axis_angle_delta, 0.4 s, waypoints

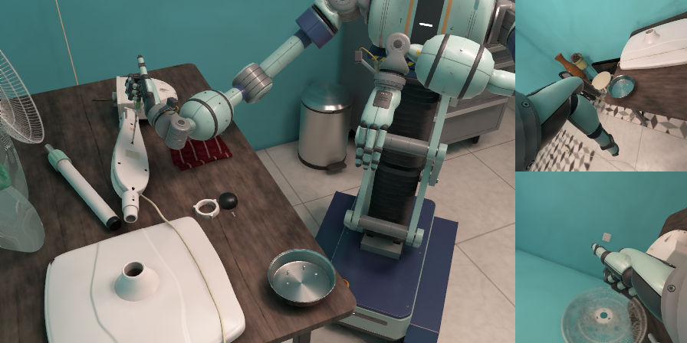R 503 -700 278, 26 -90 37, -96 -28 0, 0, tips 68 94 80, 22 39 60, 5 38 58, -12 34 51. L 517 -41 253, 0 0 -100, -100 0 0, 96, tips 15 12 123, 21 -106 124, 4 -106 125, -13 -107 122. Camera 1496 97 982, -71 -29 -64, -38 93 0

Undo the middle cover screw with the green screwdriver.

right position: 3.1 1.8 -0.5; rotation: -0.18 0.26 0.95 26.7; thumb: -0.5 0.3 0.0; index: 0.0 0.5 -0.3; middle: 0.0 0.6 -0.5; ring: -0.1 0.5 -0.4
left position: 0.0 -0.1 -0.1
